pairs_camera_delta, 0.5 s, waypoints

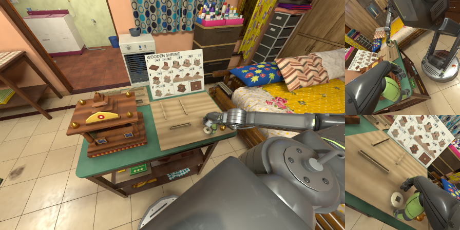R 203 71 670, 0 67 74, -27 -71 65, 61, tips 15 9 124, 24 84 125, 7 85 125, -10 41 66, -21 40 59. L -435 174 262, 0 68 73, -94 26 -24, 33, tips 15 -23 124, 24 -71 125, 6 -71 126, -10 -40 66, -21 -39 60. Base. Head -34 48. Camera 1351, 0 -67 -74

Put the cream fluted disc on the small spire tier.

R: position x=-2 y=+14 z=+16 rotation rx=+0.1 ry=-0.1 rz=+0.0 grip=+1 thumb thumb_x=+0 thumb_y=-1 thumb_z=+0 index index_x=+0 index_y=+0 index_z=+0 middle middle_x=+0 middle_y=+0 middle_z=+0 ring ring_x=+0 ring_y=+0 ring_z=+0 little little_x=+0 little_y=+0 little_z=+0 | L: position x=+0 y=+0 z=+1 rotation rx=-0.1 ry=+0.0 rz=+0.0 grip=-1 thumb thumb_x=+1 thumb_y=-1 thumb_z=+0 index index_x=+0 index_y=+1 index_z=+0 middle middle_x=+0 middle_y=+0 middle_z=+0 ring ring_x=+0 ring_y=+0 ring_z=+0 little little_x=+0 little_y=+0 little_z=-1 | base forward=+0 left=+0 turn_left=+0.0 | head pan=+0.1 tilt=+0.0
